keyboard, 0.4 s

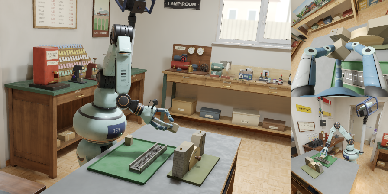R 146 452 1421, 92 39 -5, -36 78 -51, 37, tips 0 -22 144, 25 12 146, -27 12 146. Base. Camera 615, 1 22 98, 100 -6 0

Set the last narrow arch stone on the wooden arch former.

> d42 f2 s32 i5 e17 l15 x15
